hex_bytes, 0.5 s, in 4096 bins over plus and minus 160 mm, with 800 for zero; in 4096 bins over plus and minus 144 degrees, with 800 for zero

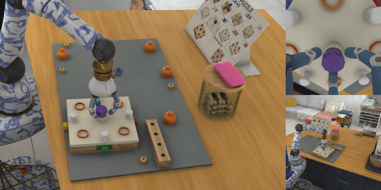R -50 1053 1163, 0 100 0, 40 0 -92, 46, tips 0 -31 146, 27 15 146, -27 15 147. Base. Camera 1152, 6 64 77, 100 -9 0

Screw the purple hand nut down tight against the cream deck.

8017FD7FB800802495ACC800800800800800800800800800800800800
